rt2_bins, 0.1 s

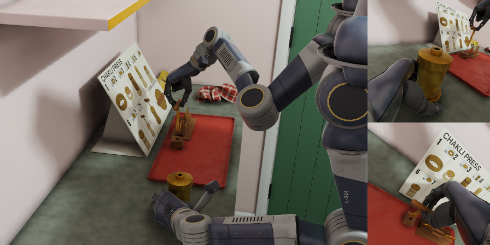R 559 -250 973, 0 0 -100, 99 15 0, 9, tips 16 34 124, 24 58 125, 7 58 125, -10 43 56, -22 42 51. L 428 61 825, 1 -79 -61, -96 17 -23, 73, tips 15 -3 124, 21 -91 125, 4 -90 125, -12 -91 122, -28 -92 108. Base. Camera 121 926 1511, 30 -85 -44, -94 -35 3

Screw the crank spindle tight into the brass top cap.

0 122 142 136 125 127 136 255 128 128 128 128 128 128 128 128 128 128 128 128 128 128 128 128 128 128 128 128 128 136 128 128 128 128 129 128 128 130 128 128 129 128 128 130 128 128 128 128
